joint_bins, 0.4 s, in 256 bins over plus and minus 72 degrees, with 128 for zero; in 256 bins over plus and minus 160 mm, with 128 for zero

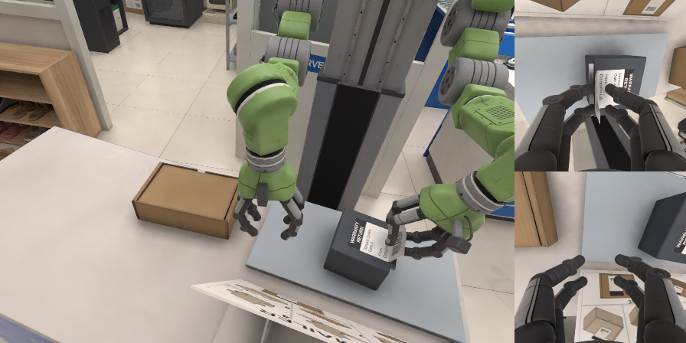R joints -7 5 49 56 136 138 39, 552 -104 123, 0 14 -99, -15 98 14, 43, tips 19 -29 147, 18 30 147, -18 29 146, -18 -29 146. L joints 3 -15 69 52 149 137 -145, 487 131 119, -4 -34 -94, -10 -93 35, 13, tips 18 14 147, 18 -15 147, -18 -13 147, -18 15 147. Torso joints 817. Base. Camera 890 -39 573, -70 -21 -68, -33 94 6

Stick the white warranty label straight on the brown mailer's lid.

128 128 128 128 128 128 128 87 128 128 128 128 128 128 128 128 128 128 128 128 129 128 129 128 128 129 127 0 128 123 128 128 134 128 128 132 128 128 123 128 128 128 128 128
